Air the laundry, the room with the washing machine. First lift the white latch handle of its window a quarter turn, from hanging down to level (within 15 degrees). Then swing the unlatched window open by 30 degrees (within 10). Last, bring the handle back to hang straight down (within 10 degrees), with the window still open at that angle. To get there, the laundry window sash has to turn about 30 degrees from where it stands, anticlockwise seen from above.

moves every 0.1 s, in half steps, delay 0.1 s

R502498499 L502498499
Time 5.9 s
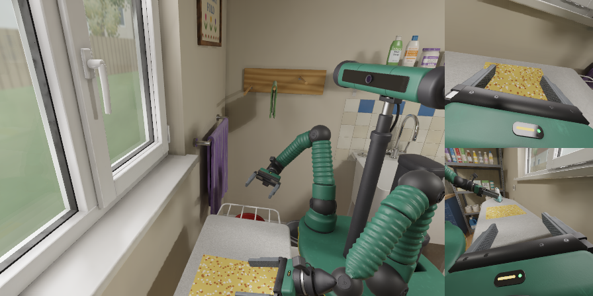C522 R543651497449509415415478549110e612587514 L517653379414537536538498593110e629579385

R501496497 L502496499
R501490497e500492500 L502490499e500494500
R501482497e500486500 L501484497e499486498
R502476499e500478500 L501476497e497478499
R504470498e500472500 L502470499e498472501
R504464498e500466500 L502464499e500466500
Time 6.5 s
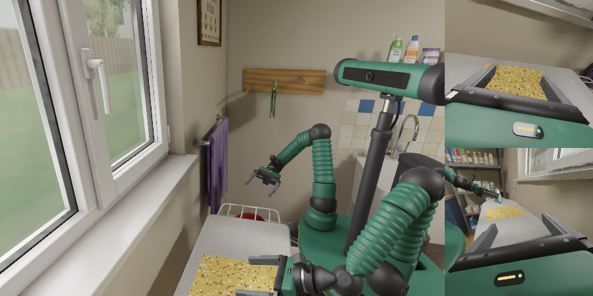C522 R542648497449509415415478549110e612584514 L517650379414537536538498593110e629577385

R502458499e500462500 L504458498e500462500
R501452497e499458498 L503452497e503458501
R501446497e499454494 L501446497e505458502
R501446497e501454493 L501448497e505458502
R502450499e500456496 L502452499e503458501
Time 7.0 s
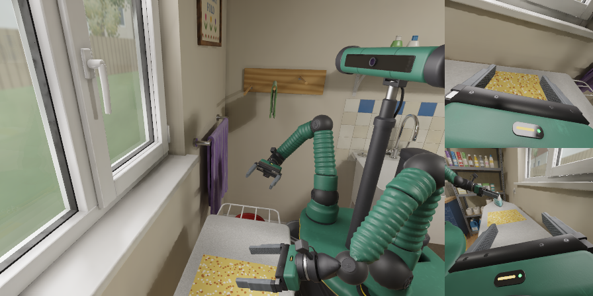C522 R543637497449509415415478549110e612574513 L517638379414537536538498593110e630567386

R502454499e500458500 L502456499e500458500
R502456499e501458502 L502456499e498458501
R502456499e501458502 L502456499e498458501
R502456499e500458500 L502456499e500458500
R501458497e499460503 L501458497e499458498
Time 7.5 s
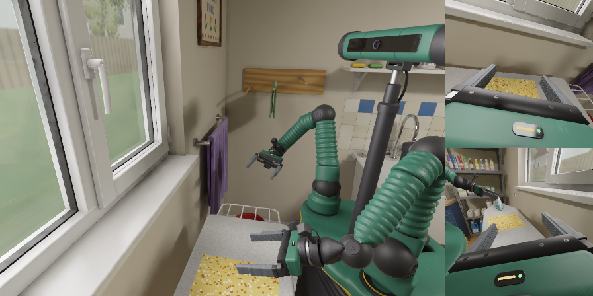C522 R543625497449509415415478549110e612562513 L517627379414537536538498593110e630555386

R501456497e500458500 L501456497e499458498
R501456497e500458500 L502456499e499458498
R504454498e499458498 L504454498e500458500
R504454498e500458500 L504456498e500458500
R501456497e501458502 L502458499e497458499
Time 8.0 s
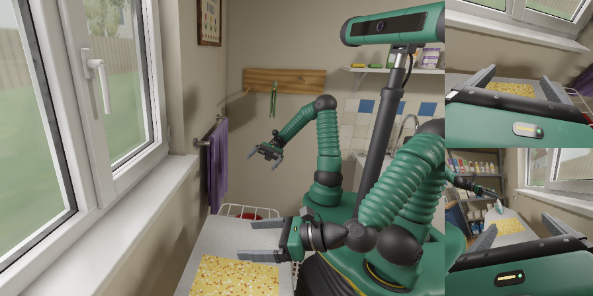C522 R542614497449509415415478549110e612551513 L517616379414537536538498593110e630544386

R501454497e500458500 L502456499e500458500
R502454499e500458500 L501454497e500458500
R502456499e500458500 L501456497e500458500
R502458499e501460502 L502458499e497458499
R501456497e501458502 L502458499e498458501
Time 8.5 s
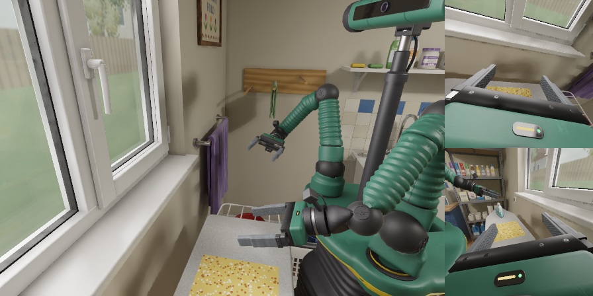C522 R542602497449509415415478549110e612540513 L517604379414537536538498593110e630533386

R503456497e501458502 L503456497e497458499
R504454498e500456500 L503454497e500458500
R502454499e500458500 L502454499e500458500
R501452497e499458498 L502454499e502458499
R501456497e500458500 L501456497e500458500
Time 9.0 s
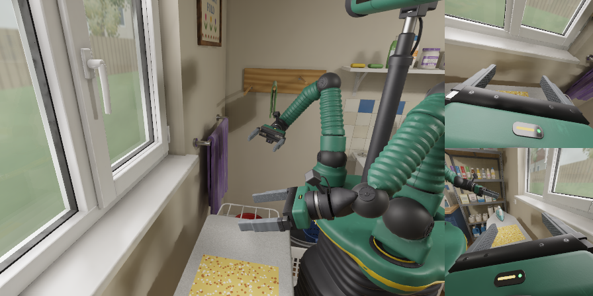C522 R543591497449509415415478549110e612528513 L517593379414537536538498593110e630522386

R504458498e501460502 L503458497e497458499
R504456498e501458502 L504456498e500458500
R501454497e500456500 L502454499e500456500
R501454497e500456500 L502454499e499456498
R502452499e499456498 L501454497e500456500
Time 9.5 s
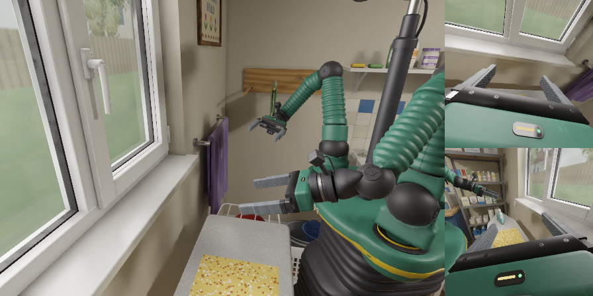C522 R542580497449509415415478549110e612517513 L517582379414537536538498593110e630511386

R504454498e500458500 L501456497e500458500
R503458497e501460502 L503458497e498458501
R501458497e501460502 L504458498e500458500
R502454499e499458498 L502454499e500458500
R502454499e499458498 L502454499e500458500
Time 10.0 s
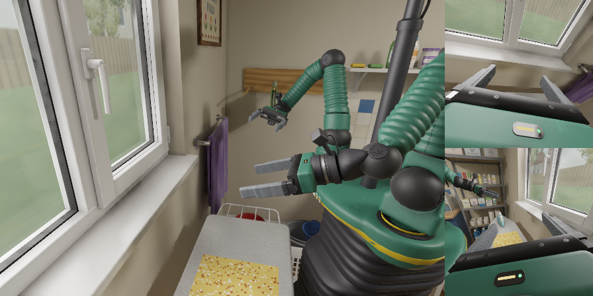C522 R542569497449509415415478549110e612506513 L517571379414537536538498593110e630499386

R503454497e500458500 L503454497e500458500
R503454497e500458500 L503456497e500458500
R503458497e501458502 L501458497e497458499
R502464499e499462509 L502464499e494458496
R502470499e500466511 L502472499e491460495
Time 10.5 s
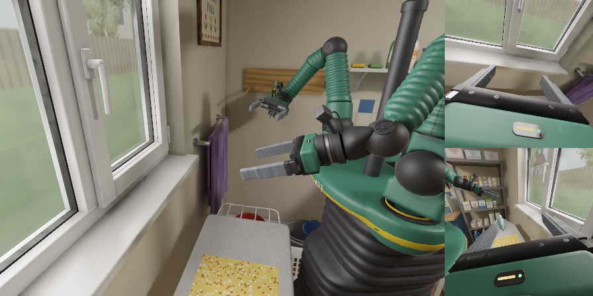C522 R543558497449509415415478549110e612495513 L517560379414537536538498593110e630488386

R502478499e501476506 L502478499e494472496
R503484497e500486500 L503484497e499486498
hold
hold
hold
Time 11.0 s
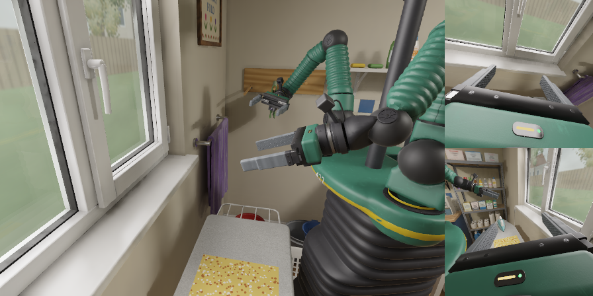C522 R542553497449509415415478549110e612489515 L517555379414537536538498593110e629482385

L494500501498500494500
L484502504495498487495
L475504508491498480500
L467502510489498474494
L453498513489496468500
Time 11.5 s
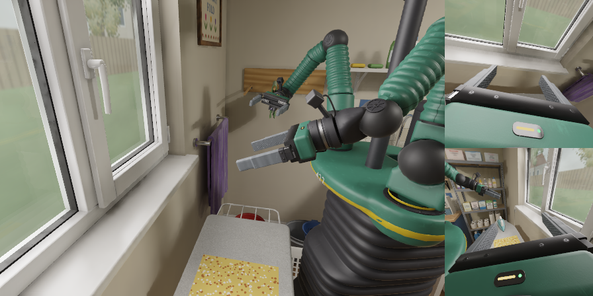C522 R543553497449509415415478549110e612489514 L514556380418545534537498593105e629482385

L439494515486494467492
L422484520488492472500
L411474525491492478492
L406466525495492487500
L406462525499492498493
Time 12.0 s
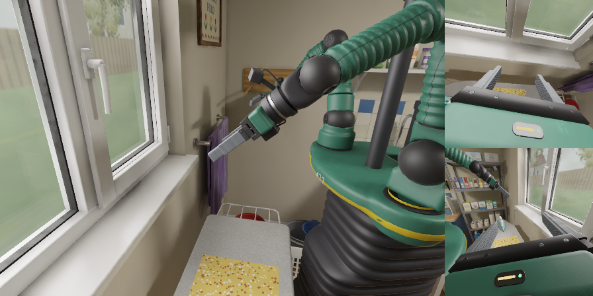C522 R543553497449509415415478549110e612489514 L496554386431569525532499595083e616482381

L407460526501492508500
L407456526505494517493
R504496498 L406454525507494527500
L410458523508494534497
L420462521509494537500
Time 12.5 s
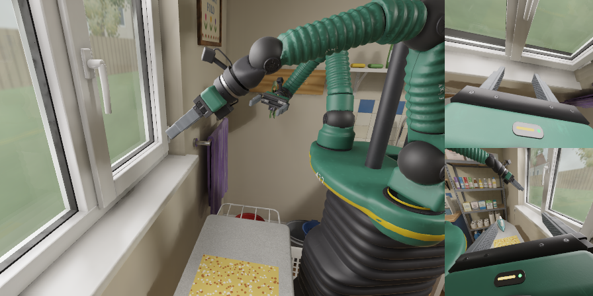C522 R542553497449509415415478549110e612489514 L470544393425562521527499596069e598486378

L429470517509496537500
L437476511509496537500
L445478508509496537500
L451476503508496540500e444566389
L456474499508496540500e441580397
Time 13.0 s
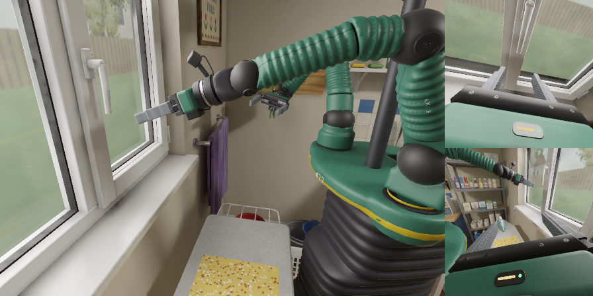C522 R542553497449509415415478549110e612489514 L450537399409534522523500597066e586494365

L464478502509498537500
L470484502509498531500
L480490504506498525500
L489494505503498518500
L497498503500500511500
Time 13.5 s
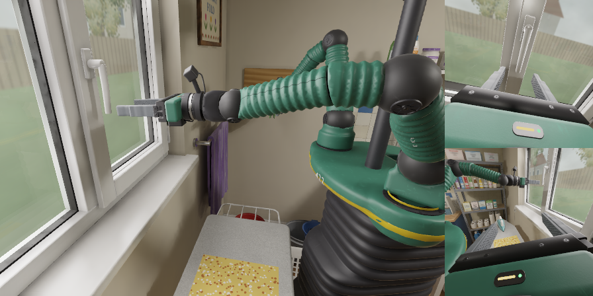C522 R542553497449509415415478549110e612489514 L440532400402505520520500598066e573512348

hold
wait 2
L504498498
hold
L506496498
hold
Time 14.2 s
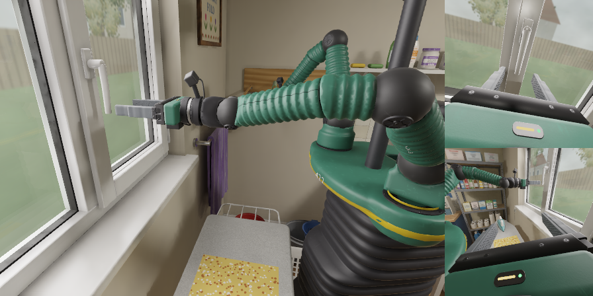C522 R542553497449509415415478549110e612489514 L439532400402500520520500598066e571515346

hold
hold
L475494502502500499495
L444494506502500499489
L430496510
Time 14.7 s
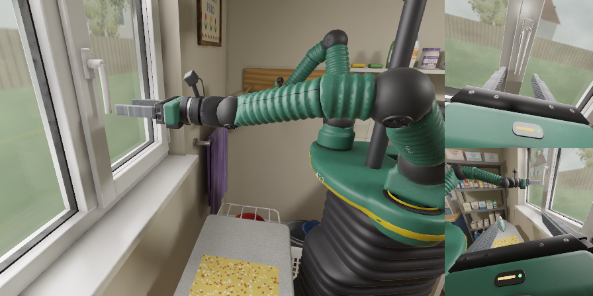C522 R543553497449509415415478549110e612489514 L438532401402500520520500598061e570516347

L433498511501500502491
L451496508
L471496504
L489494500
hold
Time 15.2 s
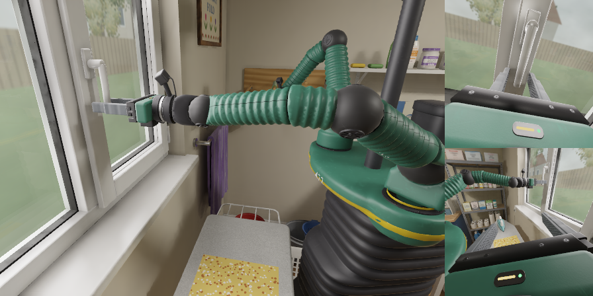C522 R542553497449509415415479549110e612489514 L422532403402500520520499598046e560524356

L504496494500500500500
L504498494500500500491
hold
hold
L504496498
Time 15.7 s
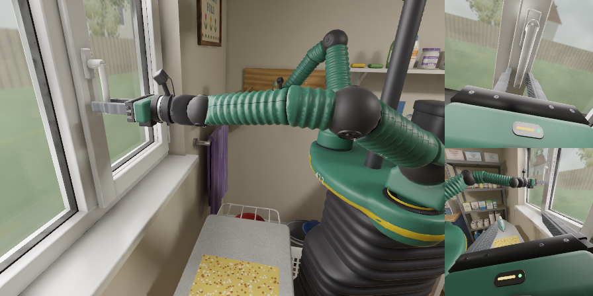C522 R542553497449509415415478549110e612489514 L422532403402500520520499598037e560524356

L504496498500500500463
hold
hold
hold
L504496500502500499500
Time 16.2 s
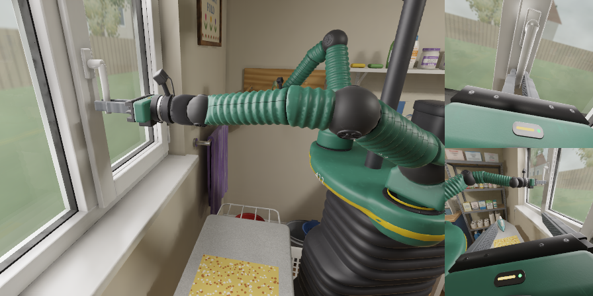C522 R542553497449509415415478549110e612489514 L422532403402500520520500598016e560524357

L507494512510500498500
L509494527522500495500
L512490545536502493500
L518486562544504492500
L519480570546504491500
L517474571546504491500
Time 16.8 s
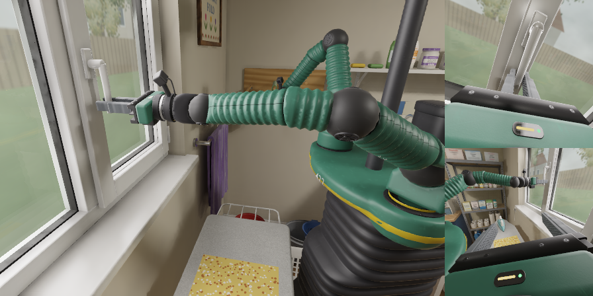C522 R542553495449510415415478548110e612489514 L422532406402500519518481596019e559524358

L516468569544504492500e491504519
L517464567543504495500e493502518
L518458562543504495500e492504517
L518456558543504495500
L515454550545504494500
